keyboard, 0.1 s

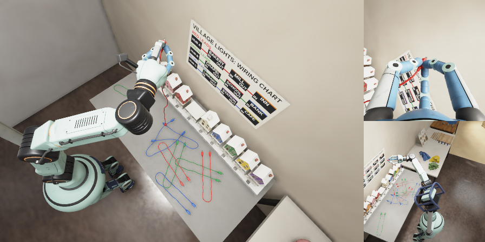R -37 452 417, 24 5 97, 87 -45 -19, 4, tips 0 -14 145, 4 2 142, -10 7 145. Base. Camera 1247, 5 93 35, 100 -5 0

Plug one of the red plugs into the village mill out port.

> x4
